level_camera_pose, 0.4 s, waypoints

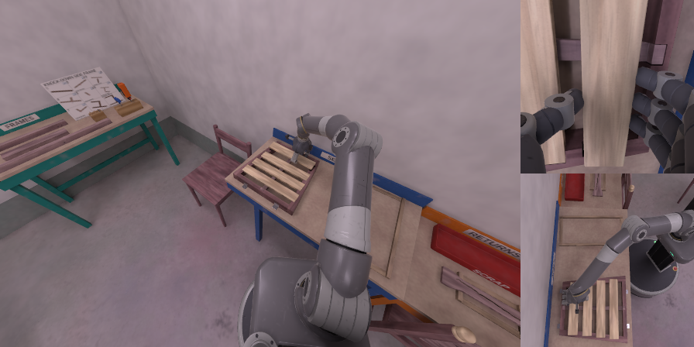R 240 778 763, 7 99 15, 60 -16 78, 50, tips 0 -37 175, 30 37 178, 0 37 178, -30 37 178. Base. Camera 853, 0 77 63, 100 0 0
R560694441507599515560484578050t500500500i500500500m500500500r500500500 B500500500

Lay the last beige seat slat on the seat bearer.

R560695441506599515560484578035t500524493i500486497m500486497r500486497
